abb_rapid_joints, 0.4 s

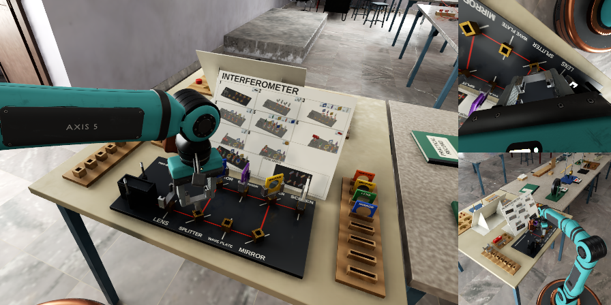R joints 17 -10 116 0 74 -79, 520 -144 99, 0 0 -100, -88 48 0, 61. Base. Camera 200 -468 580, 64 47 -61, 61 -79 3
MoveAbsJ [17.5,-10.1,116.3,0.2,73.7,-79.0], vmax, fine, tool0;
g_MoveTo 61.3;
Set_base [0.0,0.0,0.0];

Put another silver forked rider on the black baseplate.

MoveAbsJ [17.5,-10.0,116.7,0.1,73.2,-79.0], vmax, fine, tool0;
g_MoveTo 51.4;
